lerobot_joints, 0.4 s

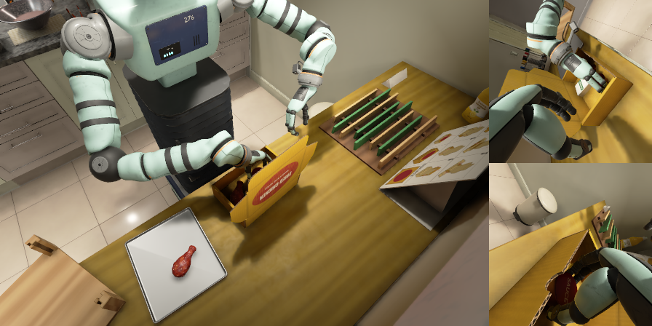R joints 55 33 -52 98 80 -67 -20, 493 4 768, 29 2 -96, -7 100 0, 42, tips 12 9 105, 18 65 105, 3 63 106. L joints 46 53 -26 119 94 -83 -7, 500 143 894, 34 3 -94, -16 99 -3, 40, tips 13 -13 104, 18 -65 105, 4 -65 106. Torso joints 187. Base. Camera 822 -278 1445, -47 33 -82, 60 80 -3
{"right_j1.pos": 55.3, "right_j2.pos": 33.0, "right_j3.pos": -52.0, "right_j4.pos": 98.3, "right_j5.pos": 79.7, "right_j6.pos": -67.3, "right_j7.pos": -19.5, "right_grip.pos": 53, "right_thumb_x.pos": 12.4, "right_thumb_y.pos": 8.7, "right_thumb_z.pos": 104.5, "right_index_x.pos": 18.5, "right_index_y.pos": 64.5, "right_index_z.pos": 105.3, "right_middle_x.pos": 3.5, "right_middle_y.pos": 63.1, "right_middle_z.pos": 105.6, "left_j1.pos": 46.4, "left_j2.pos": 52.7, "left_j3.pos": -25.7, "left_j4.pos": 118.5, "left_j5.pos": 93.6, "left_j6.pos": -83.2, "left_j7.pos": -7.0, "left_grip.pos": 49, "left_thumb_x.pos": 12.6, "left_thumb_y.pos": -13.3, "left_thumb_z.pos": 104.4, "left_index_x.pos": 18.0, "left_index_y.pos": -65.5, "left_index_z.pos": 105.2, "left_middle_x.pos": 3.8, "left_middle_y.pos": -65.4, "left_middle_z.pos": 105.5, "t1.pos": 186.7, "forward.pos": 0.0, "left.pos": 0.0, "turn_left.pos": 0.0}

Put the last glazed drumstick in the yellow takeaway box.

{"right_j1.pos": 55.5, "right_j2.pos": 33.1, "right_j3.pos": -51.9, "right_j4.pos": 98.4, "right_j5.pos": 79.9, "right_j6.pos": -67.4, "right_j7.pos": -19.5, "right_grip.pos": 62, "right_thumb_x.pos": 12.3, "right_thumb_y.pos": 8.1, "right_thumb_z.pos": 104.5, "right_index_x.pos": 18.5, "right_index_y.pos": 69.4, "right_index_z.pos": 105.3, "right_middle_x.pos": 3.5, "right_middle_y.pos": 70.0, "right_middle_z.pos": 105.6, "left_j1.pos": 46.4, "left_j2.pos": 52.7, "left_j3.pos": -25.8, "left_j4.pos": 118.5, "left_j5.pos": 93.6, "left_j6.pos": -83.2, "left_j7.pos": -7.0, "left_grip.pos": 49, "left_thumb_x.pos": 11.9, "left_thumb_y.pos": -13.6, "left_thumb_z.pos": 104.4, "left_index_x.pos": 17.9, "left_index_y.pos": -65.8, "left_index_z.pos": 105.3, "left_middle_x.pos": 3.8, "left_middle_y.pos": -65.5, "left_middle_z.pos": 105.5, "t1.pos": 186.7, "forward.pos": 0.1, "left.pos": 0.0, "turn_left.pos": 0.0}
